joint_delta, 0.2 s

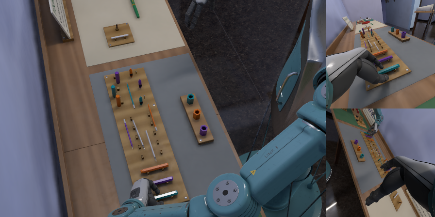R joints 41 52 -30 116 80 -78 -22, 431 -215 205, 0 0 -100, 42 91 0, 96, tips 15 -12 123, 21 106 124, 4 106 125. L joints 58 51 -82 43 137 -77 -75, 415 376 22, -44 -28 -86, -54 84 0, 13, tips 16 -27 125, 16 -66 126, 7 -44 74. Torso joints 356. Base. Camera 285 791 1097, 15 -55 -82, -96 -27 0

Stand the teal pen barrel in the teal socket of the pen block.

L499497501495499500498494t500495500i500505500m500500500 B500500500
